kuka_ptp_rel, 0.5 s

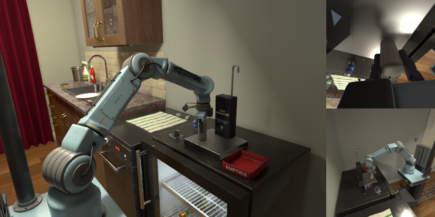R joints -20 46 -27 74 0 75 28, 671 60 88, 1 0 -100, -84 -54 0, 38. Torso joints 504. Base. Camera -49 -628 474, 56 78 -28, 80 -59 -4

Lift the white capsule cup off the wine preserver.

PTP_REL {A1 8.04, A2 -4.22, A3 16.86, A4 4.62, A5 -11.49, A6 -5.15, A7 -50.08}
GRIP(0.0)
